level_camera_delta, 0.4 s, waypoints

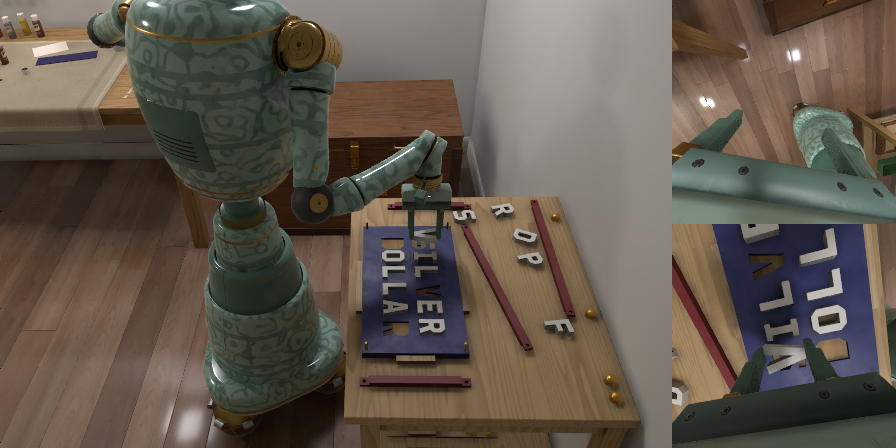R 167 981 1089, -1 97 -25, -100 0 3, 53. L -440 982 1786, 0 100 0, 85 0 -53, 110. Base. Camera 1055, -3 65 76, 100 5 0

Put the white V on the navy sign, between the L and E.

R498503394500501500490 L500500500
